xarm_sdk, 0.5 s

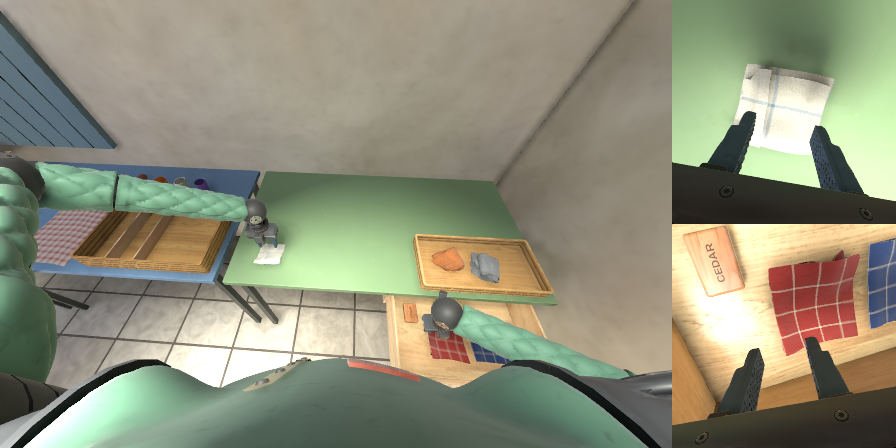R 329 -369 778, -1 -20 -98, -5 -98 20, 41. L 639 284 873, 0 0 -100, -4 -100 0, 54. Base. Head 0 52. Camera 135 -1 1666, 61 0 -79, 0 -100 0
right.set_servo_cartesian([328.8, -369.1, 778.3, 168.5, -0.1, -3.2])
right.set_gripper_position(320)
left.set_servo_cartesian([638.7, 284.4, 873.1, -179.9, 0.2, -2.1])
left.set_gripper_position(415)
base.move(0.0, 0.0, 0.0)
head.move(0.0, 52.1)

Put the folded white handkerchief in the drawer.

right.set_servo_cartesian([333.3, -351.9, 822.4, 171.5, -8.1, 7.3])
right.set_gripper_position(368)
left.set_servo_cartesian([638.5, 283.5, 867.8, -179.9, 0.2, -2.1])
base.move(0.0, -0.1, 0.0)
head.move(0.2, 52.0)
